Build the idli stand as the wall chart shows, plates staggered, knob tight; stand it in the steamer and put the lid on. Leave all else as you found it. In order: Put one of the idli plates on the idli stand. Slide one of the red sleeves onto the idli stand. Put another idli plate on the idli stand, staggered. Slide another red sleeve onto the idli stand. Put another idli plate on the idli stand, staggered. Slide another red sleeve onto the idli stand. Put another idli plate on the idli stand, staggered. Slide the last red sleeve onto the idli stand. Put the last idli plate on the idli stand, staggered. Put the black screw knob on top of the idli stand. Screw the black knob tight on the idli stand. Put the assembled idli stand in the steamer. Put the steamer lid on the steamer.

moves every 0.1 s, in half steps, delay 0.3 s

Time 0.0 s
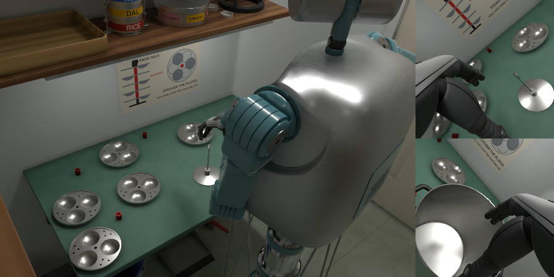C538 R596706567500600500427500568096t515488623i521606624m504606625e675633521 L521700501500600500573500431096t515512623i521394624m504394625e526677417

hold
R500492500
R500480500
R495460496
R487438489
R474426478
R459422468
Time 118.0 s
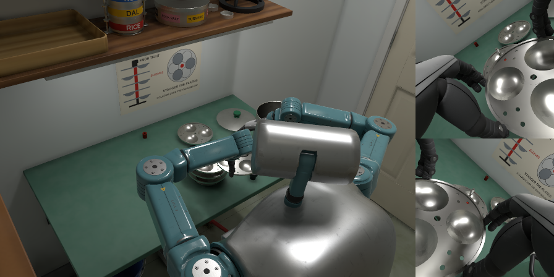C538 R552715515490599488424500564071t512503624i520590625m504588625e647674491 L527715488511599510569500427070t515496625i521411625m504411625e479667422

R480498514 L488496519t503497500i501502500m500499500
R464496530 L472496535500498500500t503501500i501500500m500498500
R450496545498498501500 L459494549t503502500i501499500m500498500
R440496553 L450494557499498498500t503502500m500498500
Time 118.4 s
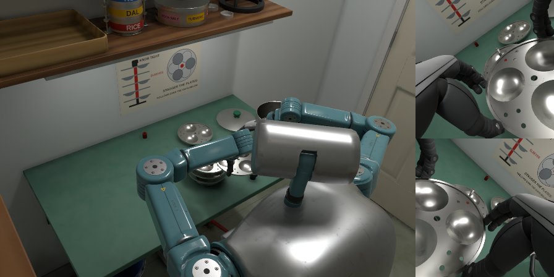C538 R552715516490599488423500564071t512503624i520589625m504588625e646674492 L526715489511599510569500427059t512489625i520415625m504415625e479667422

R436498553498498501500 L445496557t503502500i501499500m500498500
R437498550 L444496555t504503500i501499500e506496503
R438498549 L446498554
R446502543 L454500548i501499500
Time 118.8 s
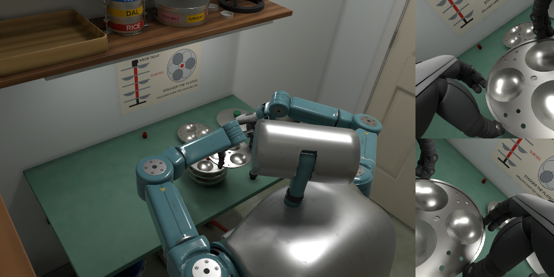C538 R541714527490599487423501564071t512503624i520589625m504588625e632677498 L516714499511599509570498429063t512491624i520413625m504413625e480668422

R456506532 L462506538
R471510521 L476510526t503501500
R483514510e483498503 L490514515
R492516502 L498514508
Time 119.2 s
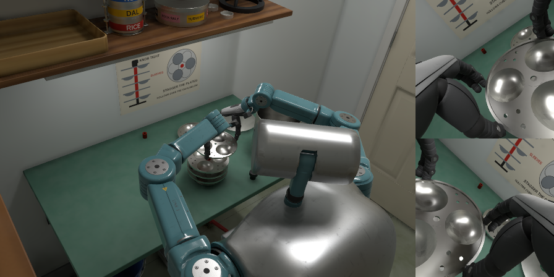C538 R530715537490599486422501563071t512503624i520589625m504588625e619678501 L505714510511599509570498429067t512493624i520412625m504412625e482668423

R495510499 L502512503
R496506498
L503502501
Lm500499500
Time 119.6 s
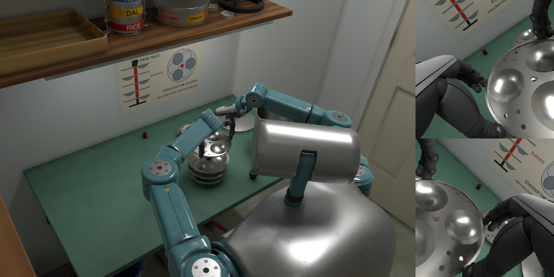C538 R527717540490599487423501563071t512503624i521589625m504588625e617678502 L502717512511599509570499429068t512494624i521412625m504412625e483670423

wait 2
L502498503
R496500498
L502498503
R496502498 L502500503500500500500
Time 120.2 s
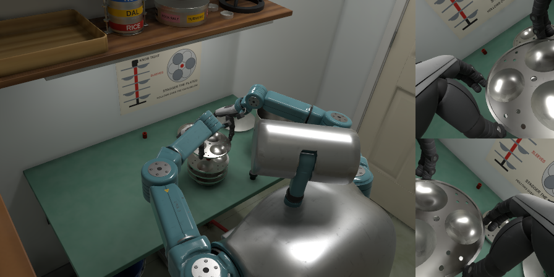C538 R527718540490599487423501563071t512503624i521589625m504588625e617678502 L502718512511599509570499429068t512494624i521411625m504411625e482670423

R496504498 L502504503
R496506498 L504506502
R496506498 L504506502
R498506497 L504506502
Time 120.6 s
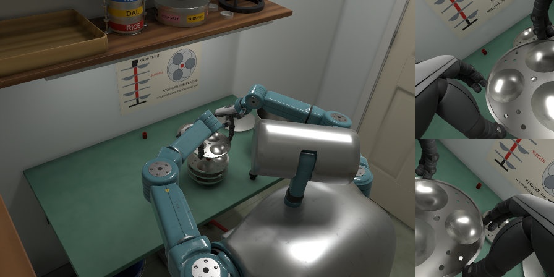C538 R527719540490599487423501563071t512503624i521589625m504588625e617678502 L502718513511599509570499429068t512494624i521411625m504411625e483671424

R497504495 L503504501
hold
L503500501
hold
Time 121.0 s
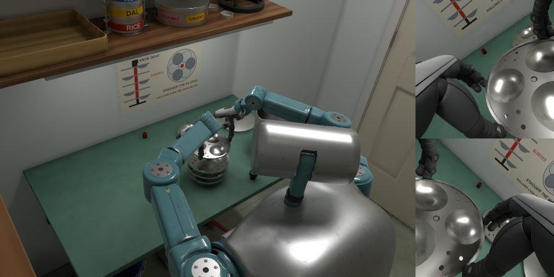C538 R527720540490599487423500563071t512503624i521589625m504588625e617679502 L502720513511599509570499429068t512495624i521411625m504411625e483671424

hold
R498506497 L505506501
R498516497 L505516501
R498530497 L503528501
R495540496 L503540501
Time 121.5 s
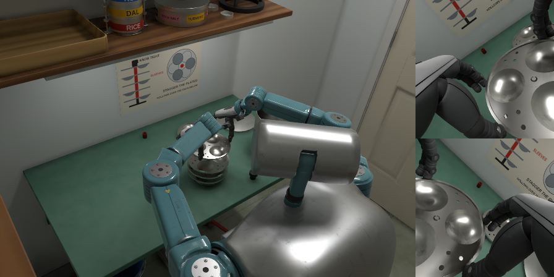C538 R527721540490599487423500563071t512503624i521589625m504588625e617679502 L502720513511599509570499429068t512495624i521411625m504411625e483672424

R495540496 L503540501
R496528498t503501500 L504528502
R499516498t502501500i500500501 L503516501t503501500
R500506500t501500500i500501500 L502506499t503502500i500498500m500499500e500496500
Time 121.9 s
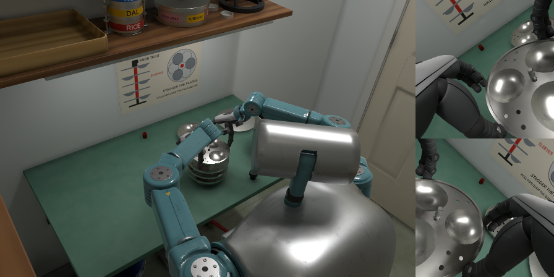C538 R527728540490599487423501563071t512502624i521589625m504588625e617682501 L502728513511599509570499429068t512495624i521411625m504411625e483676423

R504502502t500499500m500501500 L497502495t503503500i500497500m500498500
R509502508t500498500i500502499m500502500 L491500489m500497500
R511502512t500497500i500502500m500503500 L488500486t501503500
R510500510t501499500i500503500m500503500 L488500491t500501500
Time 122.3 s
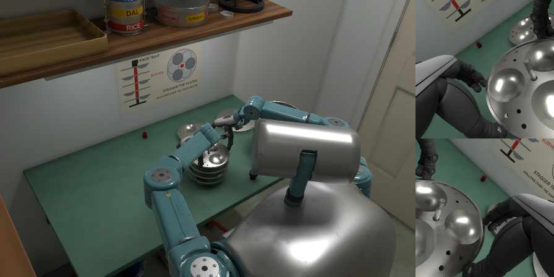C538 R527730540490599487422500563072t512502624i521590625m504588625e617683501 L502730512511599509570499429071t514496624i521410625m504410625e483676423

R507500508t502501500i500501500 L493500495
Rt503502500 L498500497
Ri500499500
hold
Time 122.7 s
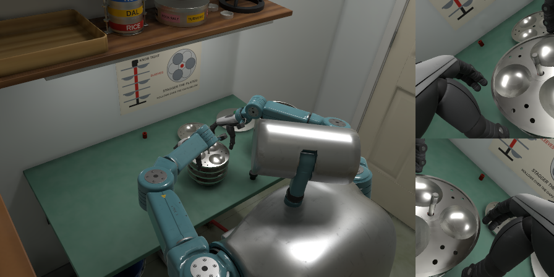C538 R529730543490599487423500563076t513500624i521593625m504591625e618683501 L499730510511599509570499429075t515498624i521409625m504408625e480676422

Rt501503500i500497500m500499500 Lt500498500i500501500m500501500
Rt500508500i500492500m500494500 L498496492500504500500t500496500i500502500
Rt500514500i501487500m500488500 L492492479498508501500t500491500i500505500m500503500
Rt500514500i501486500m500488500 L485486458498514504500t500499500i500501500
Rt500512500i500487500m500488500 L479480436499522505500
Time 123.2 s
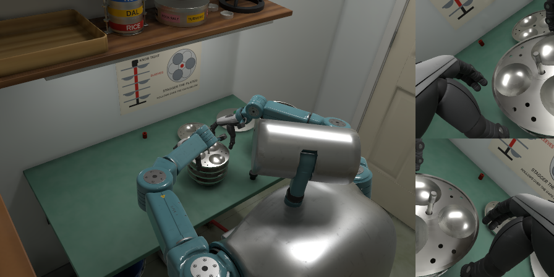C538 R529731543490599487423500563072t515503624i521590625m504591625e617683501 L499730510511599509570499428074t515497624i521409625m504408625e478676421

Rt500499500i500500501m500499500 L474474418499528505500e412476440
Rt501509499i499494499m500497499 L471472413496530505500
R500498500t500500501i500498500m500497500 L471472410494530506500
Rt500503500i500495500 L471472410495530507500
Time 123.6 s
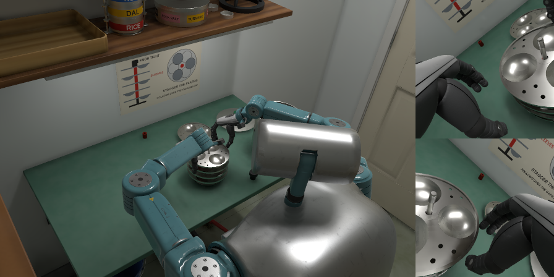C538 R529731543490599487423500563042t515518624i521574625m504577625e617684501 L496726499509599507560501420069t515494624i521411625m504411625e464673412

Rt500501501m500496501 L471472410497530506500
Rt500507499i500497500m500498500 L471472410496532505500e448474417
Rt502522495i500487497m500493498 L472474412494530506500
Rt500503500i500498500m500498500 L474474416494528506500
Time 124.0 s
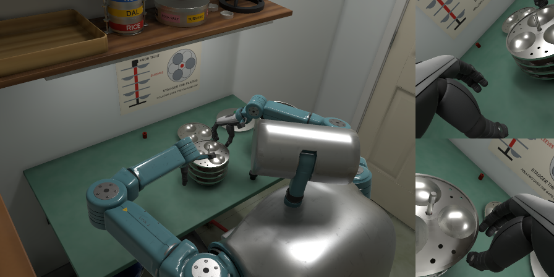C538 R529730543490599487423500563038t515520624i521572625m504574625e618684501 L489720480505600504541501409070t515495624i521411625m504411625e449669396

Rt500495501i500503500 L478478430496524505500
Rm500502501 L484484452498518504500
Ri500504501 L491492473498510501500
hold
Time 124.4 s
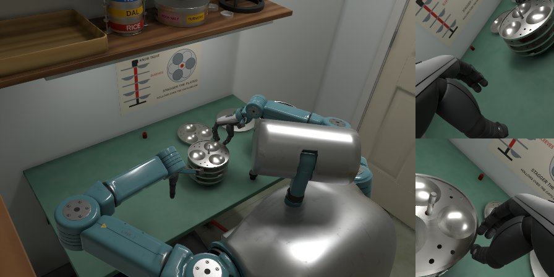C538 R529730543490599487423500563021t516532623i521565624m504570625e617683501 L484715461501600501520500402070t515495624i521411625m504411625e440665378

L499500498
hold
hold
B504500500
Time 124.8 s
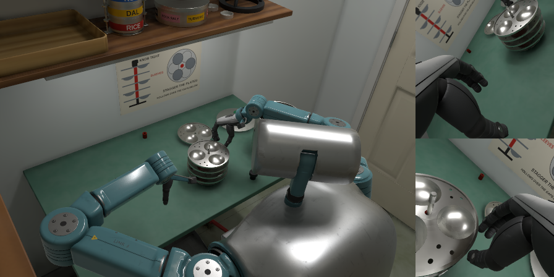C538 R529730543490599487423501563033t515523624i521571626m504571625e617683501 L482713456500600500514500401070t515495624i521411625m504411625e439664374

B514501500
B527501500
B539501500
B549501500
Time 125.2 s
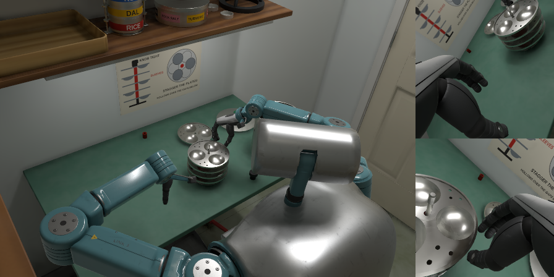C538 R528730544489599487423500563033t515523624i521571626m504571625e616683503 L481713458500600500514500401070t515495624i521411625m504411625e437664376

B556502500
B560502500
B560502500
B558502500
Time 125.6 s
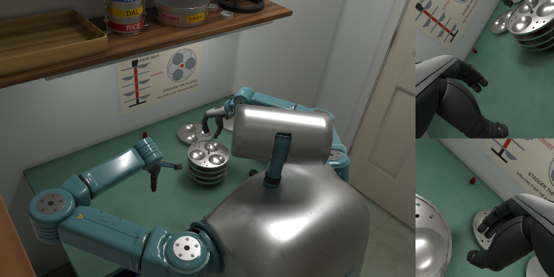C538 R515730560490599487423500563033t515523624i521571626m504571625e603683519 L467713474500600500514500401070t515495624i521411625m504411625e424664392

B553502500
B545501500
B534501500
B521501500
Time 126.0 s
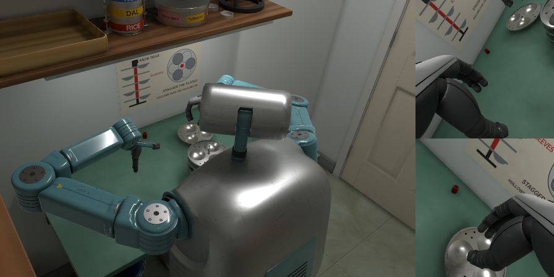C538 R498731581490599487423501563033t515523624i521571626m504571625e586683539 L450713494500600500514500401070t515495624i521411625m504411625e408664412

B509500500
hold
hold
hold
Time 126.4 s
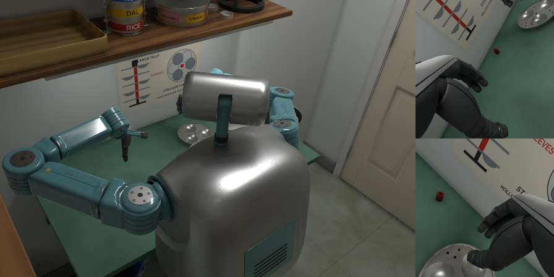C538 R491731589490599486423501563033t515523624i521571626m504571625e579683547 L443713503500600500514500401070t515495624i521411625m504411625e401664421

hold
hold
hold
R482504497502500499500
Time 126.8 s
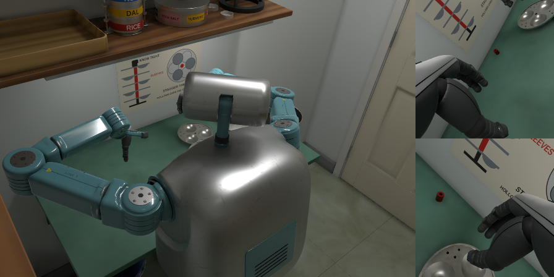C538 R491730589490599487423501563033t515523624i521571626m504571625e579683547 L444713502500600500514500401070t515495624i521411625m504411625e401664420

R459512493503502498500
R430520490506502494500
R410526487508504493500
R397528485509504492500
R394528485512504493500
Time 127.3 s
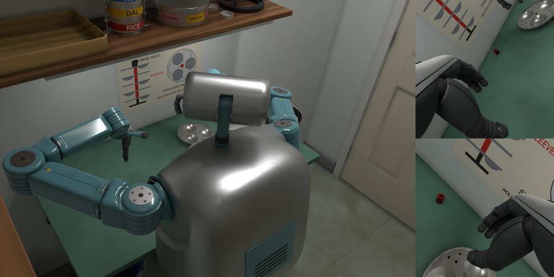C538 R485732588491599488423500564033t515523624i521571626m504571625e572685547 L444713502500600500514500401070t515495624i521411625m504411625e401664421

R395528482512504493500
R400528483510504494500
R422522489507504496500
R448516493505502497500
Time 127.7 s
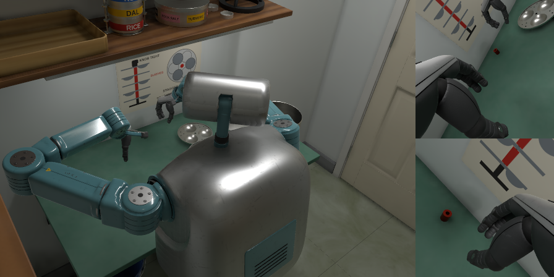C538 R463738585497600495425501566033t515523624i521571626m504571625e548687544 L444713502500600500514500401070t515495624i521411625m504411625e401664421

R476508498
R492502498
hold
hold
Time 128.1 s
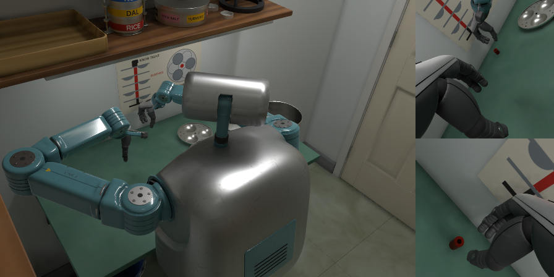C538 R449743583500600499426500567033t515523624i521571626m504571625e533687538 L444713502500600500514500401070t515495624i521411625m504411625e401664421

R497510499
R495522496
R493536492500502500500
R492546491e485514486
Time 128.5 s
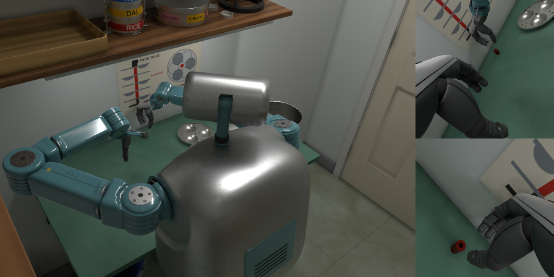C538 R448743583500600500426500567033t515523624i521571626m504571625e533688537 L444713502500600500514500401070t515495624i521411625m504411625e401664421

R493544492e483512487
R495536496
R498526497
R500514500
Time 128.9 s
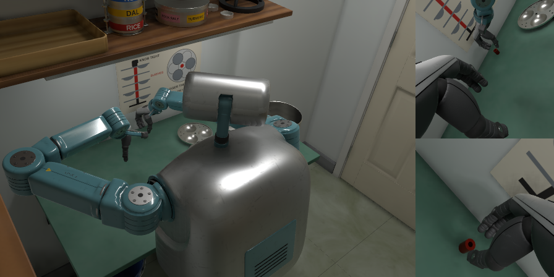C538 R447751581500600500427500568033t515523624i521571626m504571625e530690535 L444713502500600500514500401070t515495624i521411625m504411625e401664421

hold
hold
hold
Rt500506500i500494500m500494500
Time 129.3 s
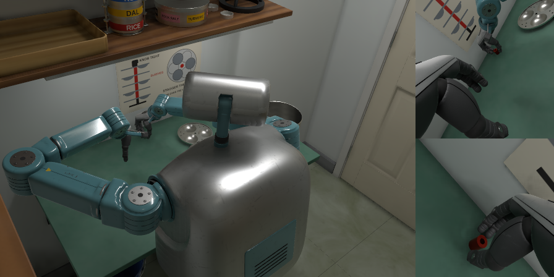C538 R447756581500600500427500568033t515523624i521571626m504571625e528692533 L444713502500600500514500401070t515495624i521411625m504411625e401664421

R500500500m500490500
Ri500494500m500495500
Rt500504500i500494500m500495500
Rt500504500m500497500
Rm500497500
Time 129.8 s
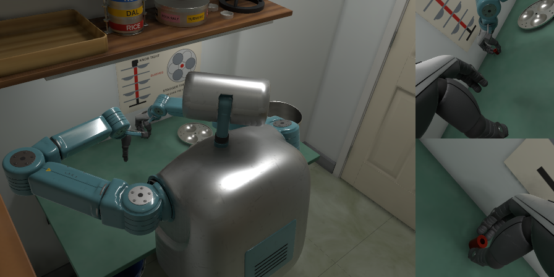C538 R447756581500600500427500568022t516528624i521566626m504564625e528692533 L444713502500600500514500401070t515495624i521411625m504411625e401664421

Rt500503499i500496499
Rt500510497i500491497m500496498
hold
Rt500505499i500496499m500498499
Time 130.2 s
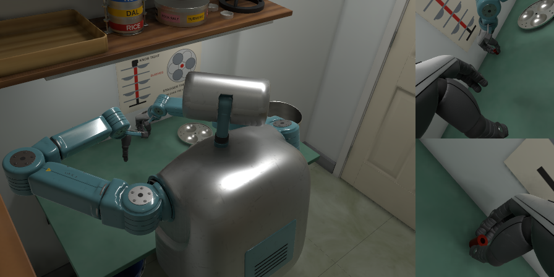C538 R447756581500600500427500568015t516531624i521561626m504561625e528692533 L444713502500600500514500401070t515495624i521411625m504411625e401664421

Rt501506499i499496499
Rt501508498i499495499m500498500
hold
Rt501506498i500496498
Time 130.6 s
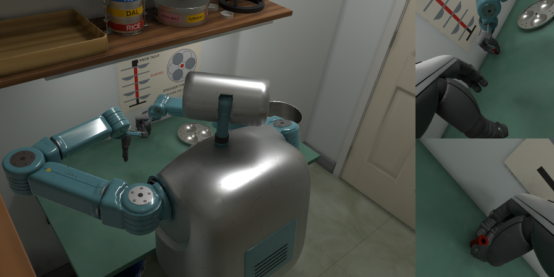C538 R447756581500600500427500568012t515532624i521559625m504560625e528692533 L444713502500600500514500401070t515495624i521411625m504411625e401664421

Rt501503499i500497499m500499499
R500496500t501501499i500498499
R500490500t501502500 L496500500
R502476496t501503499 L493500500
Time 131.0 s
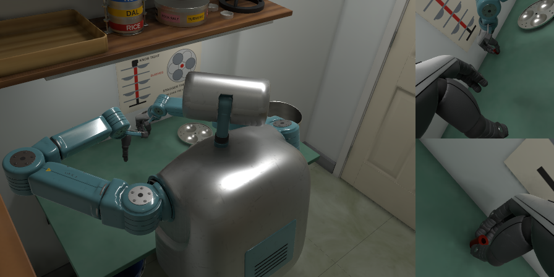C538 R447756581500600500427500568012t515532624i521559625m504560625e528692533 L444713502500600500514500401070t515495624i521411625m504411625e401664421

R510460490t501507499i499495499m500499500 L493500500
R518444478t501509498m500498500
R527434466
R533426458t500507498i500494498m501497499
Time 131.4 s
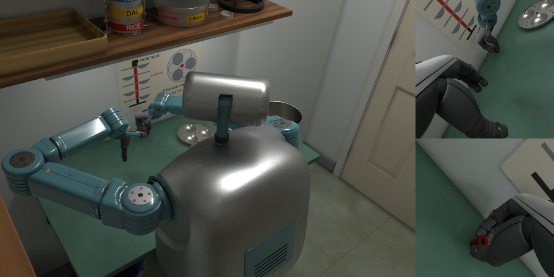C538 R447750580500600500427500568013t516532624i521559625m504560625e532690536 L443713502500600500514500401070t515495624i521411625m504411625e401664420

R538424453t500505499i500494498
R538424453t500504499i500495498m500498499e549462525
R537424451499500498500t500503499i500497499
R537424451t500502500i500498500m500499500
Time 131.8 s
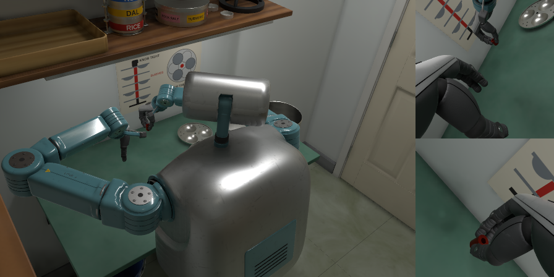C538 R454735571499600501427499568012t516533624i521559625m504560625e545685543 L443713502500600500514500401070t515495624i521411625m504411625e401664420

R536426454i500499500
R529438462t500502500
R521456472t500502499
R512474484t500501499
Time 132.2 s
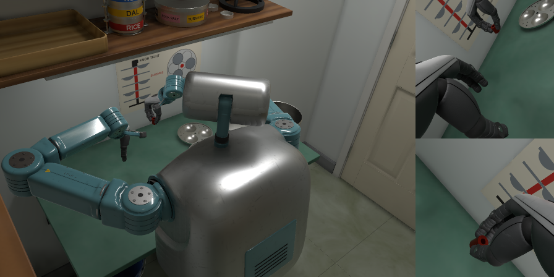C538 R462719561499600501427499568013t515531625i521559626m504560625e553678547 L443713502500600500514500401070t515495624i521411625m504411625e401664420

hold
hold
R500500500
hold
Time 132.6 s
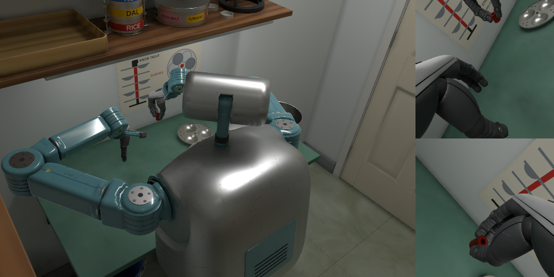C538 R465713557500600500427499568014t515531624i521559626m504560625e556675547 L443713502500600500514500401070t515495624i521411625m504411625e401664420

Rt501503500 B497497500
B489490500
B479479500
B471469500
Rt500502500 L504498500 B464463500
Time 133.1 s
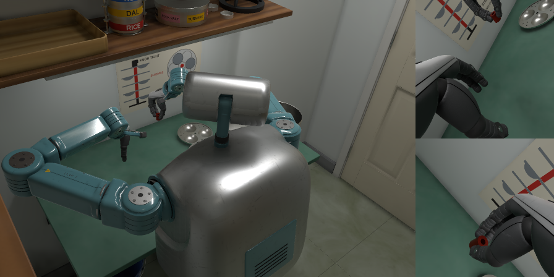C538 R466713557500600500427500568014t516531624i521559626m504560625e558675547 L443713502500600500514500401070t515495624i521411625m504411625e404664419

B461460500
Rt500501500 B462461500
B465465500
Rt500501499i500499500 B472471500
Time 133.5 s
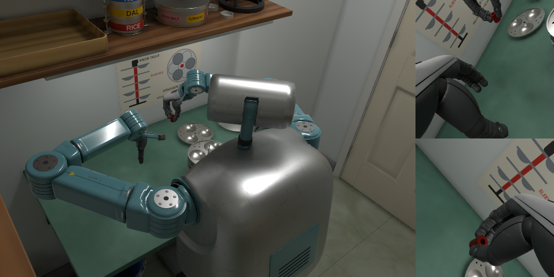C538 R486713555500600500427500568014t516531625i521559626m504560625e580675545 L463713500500600500514500401070t515495624i521411625m504411625e425664417

B481480500
B492492500
Rm500500499
hold
